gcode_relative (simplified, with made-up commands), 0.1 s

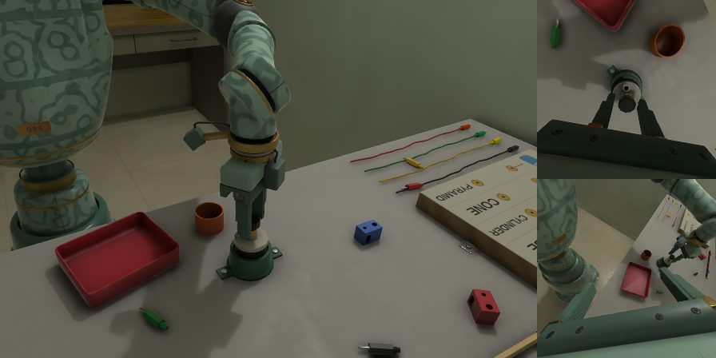R 435 -84 294, -19 72 -66, 72 56 41, 110. L 600 254 96, 0 1 -100, -58 82 1, 39. Base. Camera 1016 7 484, -70 46 -54, 52 85 5

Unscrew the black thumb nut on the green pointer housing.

T2 G91 G1 X-0.1 Y0.4 Z-0.2
